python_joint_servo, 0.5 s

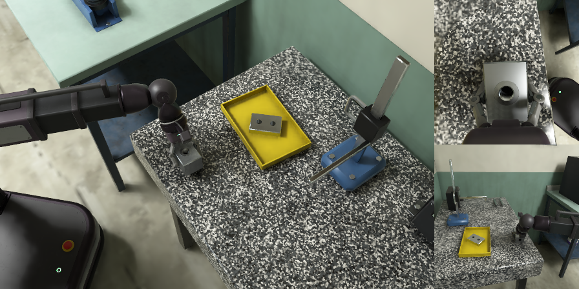R joints -22 79 78 -32 -80 74, 711 162 34, 36 -42 -83, -75 -66 0, 56. Torso joints 578. Camera 912 -403 1037, -11 52 -84, 98 18 -1
arm.servo_j([-0.391, 0.079, 0.078, -0.563, -1.394, 1.296])
arm.gripper.move(0.056)
torso.move(0.578)

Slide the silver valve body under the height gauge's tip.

arm.servo_j([-0.299, 0.125, 0.123, -0.546, -1.330, 1.197])
arm.gripper.move(0.046)
torso.move(0.580)
